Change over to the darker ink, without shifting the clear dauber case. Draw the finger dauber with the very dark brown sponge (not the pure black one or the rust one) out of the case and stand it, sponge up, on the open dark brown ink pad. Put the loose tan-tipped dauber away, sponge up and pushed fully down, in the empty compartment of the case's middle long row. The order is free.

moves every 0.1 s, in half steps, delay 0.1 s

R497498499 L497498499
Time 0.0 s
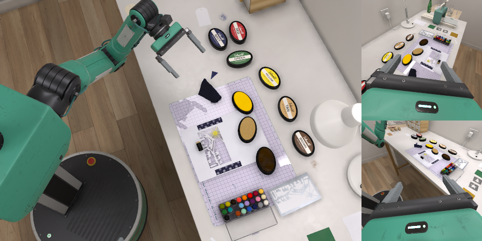C568 R448798276538545581592477470110e363837212 L488788415565547440429509430110e406843457

R497494499 L497494499
R497486499e500488500 L497484499e500486500
R497474499e498474501 L497472499e499474498
R496462500e498462501 L496460500e499462498
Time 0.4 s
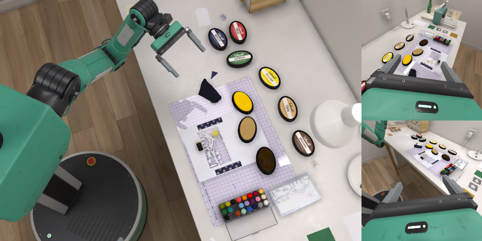C568 R448795276538545581592477470110e363834212 L488785415565547440429509430110e406840457

R496452500e504456498 L496450500e504454503
R497444499e508452498 L497444499e508450507
R497450499e506454499 L497450499e506452504
R497456499e500458500 L497456499e500458500
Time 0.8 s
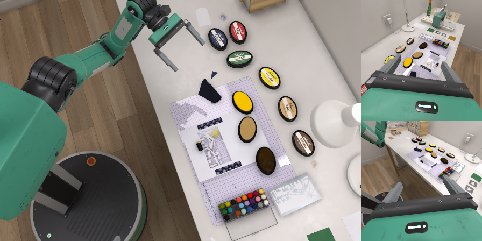C568 R448785276538545581592477470110e364824211 L488774415565547440429509430110e407830458

R497456499e500458500 L497454499e500458500
R497454499e503456501 L497452499e501456502
R497456499e501458502 L497454499e500456500
R497458499e498458501 L496458500e499458498
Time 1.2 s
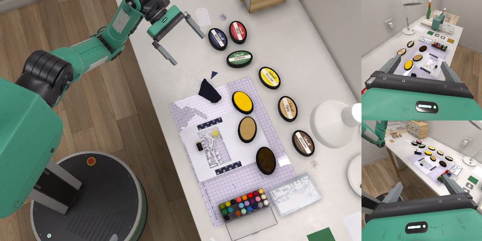C568 R448776276538545581592477470110e364817211 L488766415565547440429509430110e408823458

R497454499e500456500 L496454500e500456500
R496454500e502456499 L496454497e501456502
R496456500e500458500 L496456497e501458502
R497458499e500460500 L497458499e500460500
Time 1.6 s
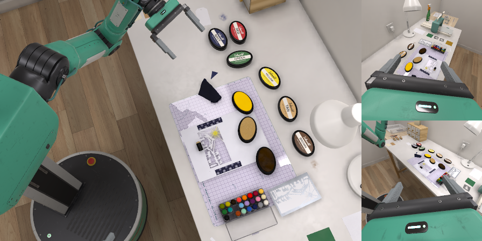C568 R448766276538545581592477470110e364805211 L488756415565547440429509430110e407811458

R497460499e499462503 L497460499e499460498
R497464499e497462504 L497462499e496464496
R497474499e493468504 L496472500e492470493
R496486497 L496484500
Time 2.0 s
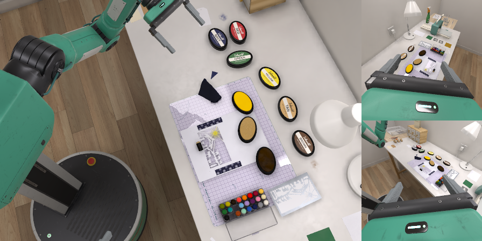C568 R448759276538545581592477470110e363799212 L488749415565547440429509430110e407805458

hold
R497498499
hold
hold
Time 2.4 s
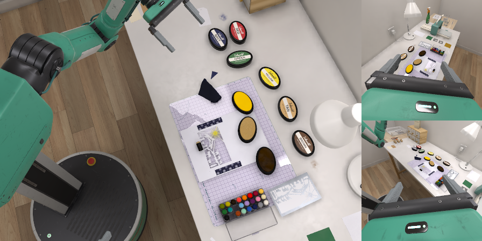C568 R448758276538545581592477470110e362797212 L488748415565547440429509430110e406803457

L501496484496500504500
L506494463492500511492
L514492439488498520500
L520490420484498526491
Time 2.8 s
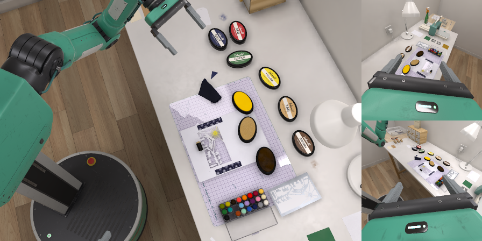C568 R448758276538545581592477470110e363797212 L489747410562548438429502430102e408802458

L519490410484496530500
L514492403486494534494
L506494401488494535500
L499494400491492536494
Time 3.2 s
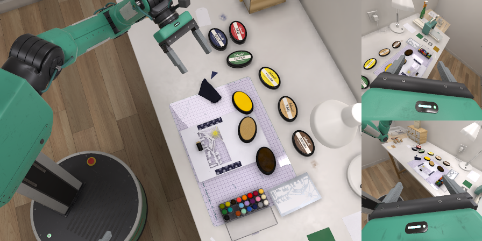C568 R448758276538545581592477470110e363797212 L494746390553554435434478428089e420792462

L492496399494490537500
L487498403496488536494
L485498416497488530500
L484498432501490524500
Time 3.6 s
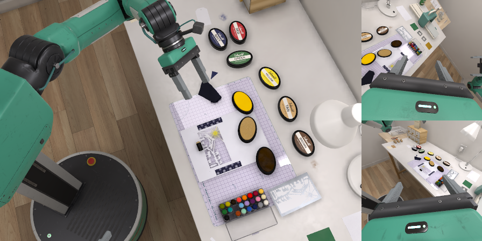C568 R448758276538545581592477470110e363797212 L493746370542564436449459425077e434774467

L483500439502490521495e552424496
L482504442502490521500e562474460
L480504438503490523500e577524421
L477506433504490525496e579534404
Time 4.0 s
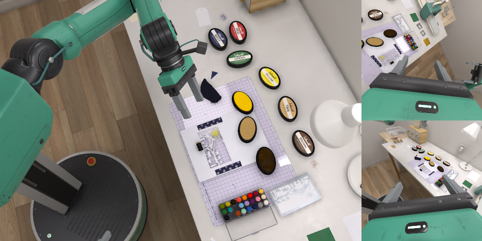C568 R448758276538545581592477470110e363797212 L491748357536572440463452420072e446760465

L475508423508486525500e581522394
L468512415512484528496
L465516412513482529500
L464522411514482529496e564486392
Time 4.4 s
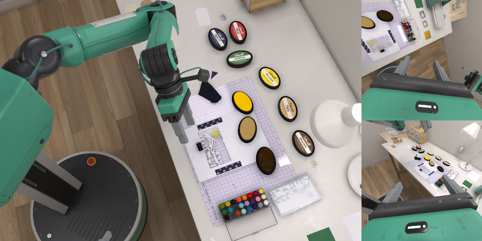C568 R448758276538545581592477470110e362797212 L485751338525583450485452414064e468766436

L466530414518480527500e556458416
L468538420519478524496e548442426
L476550425522478521500e540446428
L484562432526478516494e532460421
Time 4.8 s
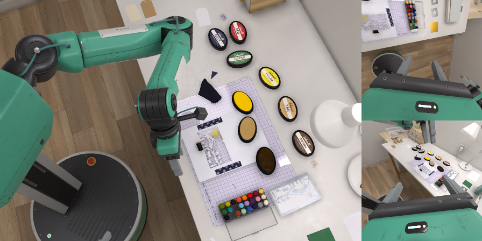C568 R448758276538545581592477470110e362797212 L480758322517591463505462408056e476758423

L499576445528478506500e523472426
L513590460530480496494e517480436
L530594480529484486500e509496451
L542594499527488478496
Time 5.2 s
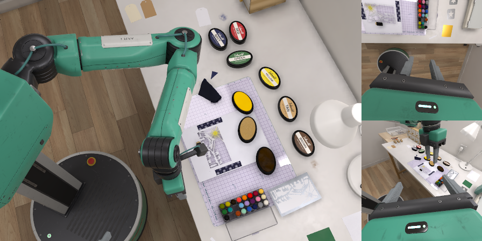C568 R448759276538545581592477470110e362797212 L482776311518597486520482404044e482751407

L551592512524490472500
L557590520520492470495
L562584525517496467500
L565582528516498465496
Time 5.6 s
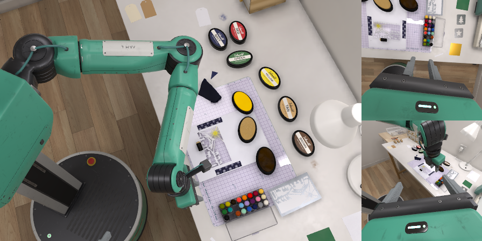C568 R448758276538545581592477470110e362797212 L494796313538592505526495403035e482754402

L565580528516498465500
L563576527514498466500
L556568523511498468500
L549560518507498474500e499506489
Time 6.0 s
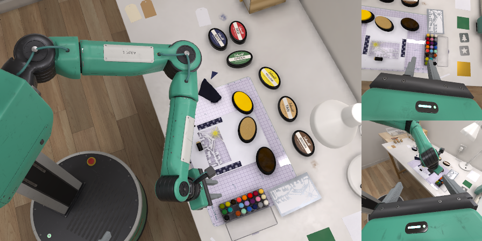C568 R448758276538545581592477470110e362797212 L508813319559579516527500404031e481759402

L543556510507498479500e503494476
L538554501504496482500e503500465
L526552485502494490500e502504450
L517546471500492496500e499506440
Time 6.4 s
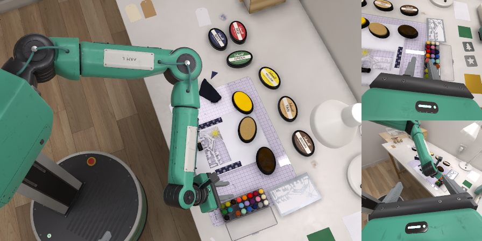C568 R448758276538545581592477470110e362797212 L517826320570568522530500404031e481760397

L510530470500492500500e496510448
L504520480500494500500e495512464
L500508491
hold
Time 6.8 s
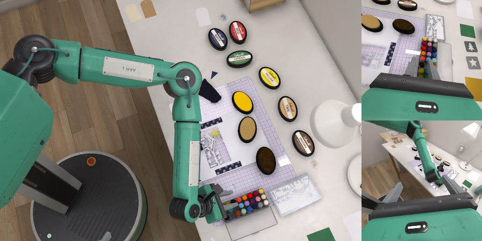C568 R448758276538545581592477470110e362797212 L520832314569568525534500406031e480762387

hold
hold
hold
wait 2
L497496504
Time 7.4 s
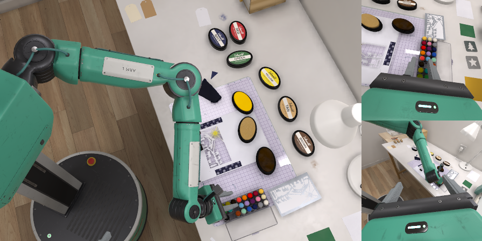C568 R448758276538545581592477470110e362797212 L520832314569568525534500406031e480762387

hold
hold
hold
L504510500500498500500
L511520499
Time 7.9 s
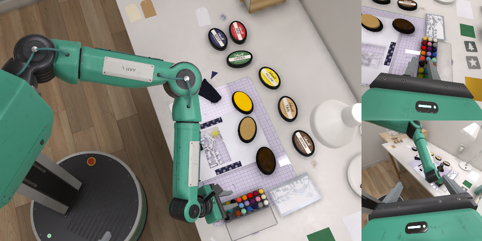C568 R448758276538545581592477470110e363797212 L520832314569568525534500406031e480762387

L507524501
L504524503
L501522502
L498516501500500500493
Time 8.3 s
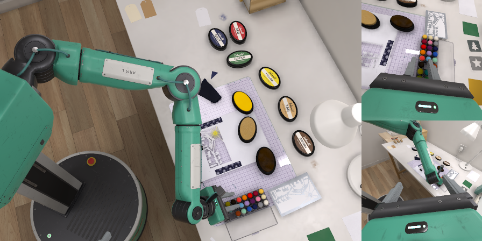C568 R448758276538545581592477470110e363797212 L521837314569568526535500406031e479764386

L498508501
L498504501
hold
hold
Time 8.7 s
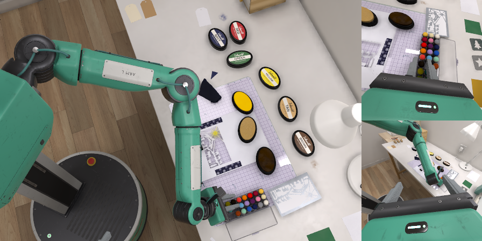C568 R448758276538545581592477470110e363797212 L522840314569568526535500406024e479766385

L498498501500500500491
hold
hold
hold
L498484501
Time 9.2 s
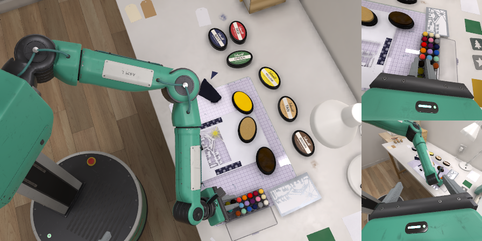C568 R448758276538545581592477470110e363797212 L522840314569568526535500406018e479766385

L498468501
L499452503
L502446508
L521452528498506501500
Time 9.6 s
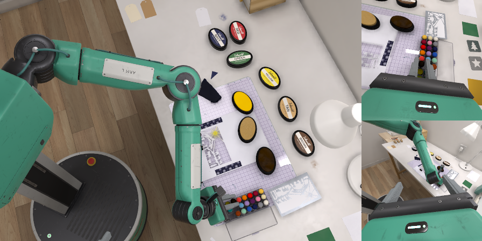C568 R448758276538545581592477470110e363797212 L521834314569568526535500406018e480763386

L542466553500510500500
L558482571500514500500
L564494578500516500500e501474578
L566498578500518500500e498472577
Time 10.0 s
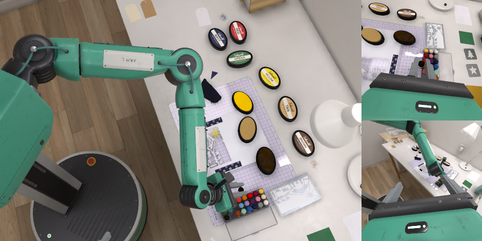C568 R448758276538545581592477470110e362797212 L531827326570568520527500404018e482756403

L566496577500518500500e494474577
L561500577500516500500e490482572
L559500573497516499500e489486562
L548512561499514498500
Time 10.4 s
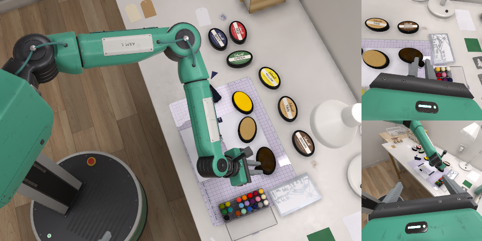C568 R448758276538545581592477470110e362797212 L545827342572568511515500401018e479751419

L536524545500510500500
L519532524
L507532510
L496526502
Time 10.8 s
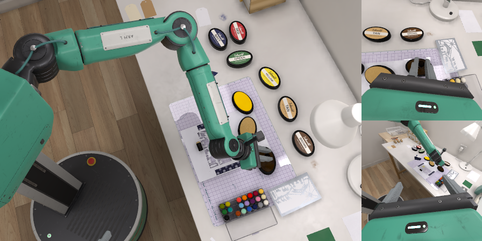C568 R448758276538545581592477470110e362797212 L552832351573568507509500400018e478752422

L496516500
hold
L497502499
hold
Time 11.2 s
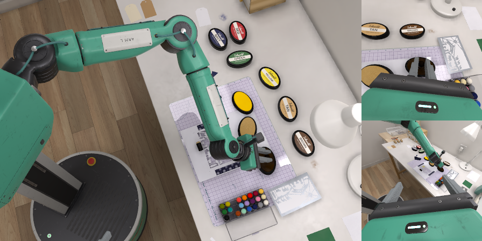C568 R448758276538545581592477470110e363797212 L552836351573568507509500400018e478754422

hold
L498500501500502500515
hold
L498500501500500500500
hold
